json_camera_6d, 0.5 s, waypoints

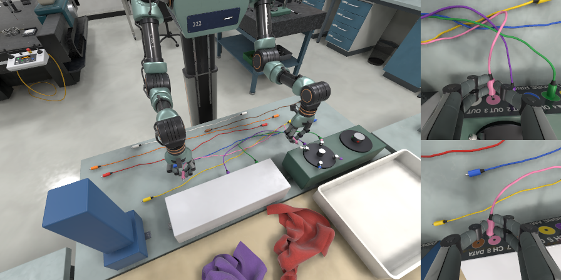R -104 123 716, 3 65 76, 98 -18 11, 6, tips 0 -13 145, 12 11 146, -12 10 146. L 370 -9 830, 4 65 76, 97 -22 14, 5, tips 0 12 145, 12 -11 146, -12 -10 146. Base. Camera 1571, -3 -65 -76
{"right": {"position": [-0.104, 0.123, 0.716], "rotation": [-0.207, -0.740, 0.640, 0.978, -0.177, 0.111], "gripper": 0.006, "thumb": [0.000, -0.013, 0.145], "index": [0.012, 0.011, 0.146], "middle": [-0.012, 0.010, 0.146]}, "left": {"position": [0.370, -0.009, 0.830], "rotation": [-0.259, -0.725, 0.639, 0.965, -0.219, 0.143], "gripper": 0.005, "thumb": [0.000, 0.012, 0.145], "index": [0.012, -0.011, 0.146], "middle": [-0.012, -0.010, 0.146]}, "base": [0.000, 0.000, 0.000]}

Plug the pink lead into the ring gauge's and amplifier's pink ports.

{"right": {"position": [-0.098, 0.166, 0.729], "rotation": [-0.453, -0.671, 0.587, 0.891, -0.364, 0.271], "gripper": 0.000, "thumb": [0.000, 0.009, 0.134], "index": [0.012, -0.006, 0.139], "middle": [-0.012, -0.005, 0.139]}, "left": {"position": [0.374, 0.013, 0.842], "rotation": [-0.259, -0.724, 0.640, 0.965, -0.219, 0.143], "gripper": 0.000, "thumb": [0.000, -0.006, 0.136], "index": [0.012, 0.002, 0.140], "middle": [-0.012, 0.003, 0.140]}, "base": [0.000, 0.000, 0.000]}
